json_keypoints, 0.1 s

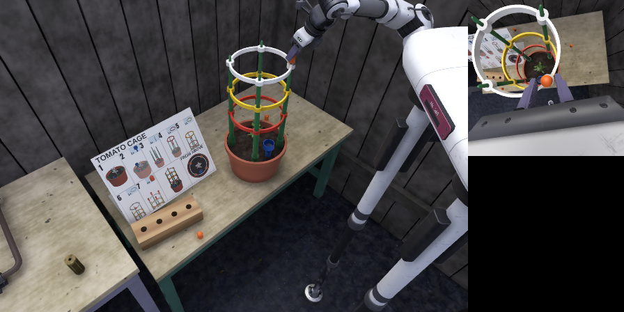R 485 423 591, 30 35 -89, 77 -63 1, 35. Base. Camera -490 553 1153, 67 5 -74, 7 -100 0
{"arm": {"points": [448.8, 381.2, 698.0, 463.2, 440.6, 591.1, 506.0, 405.7, 591.7]}, "base": [0.0, 0.0, 0.000]}

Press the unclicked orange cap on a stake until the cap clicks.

{"arm": {"points": [464.3, 400.8, 719.7, 462.6, 442.6, 603.8, 505.8, 408.1, 604.0]}, "base": [0.1, 0.0, 0.000]}
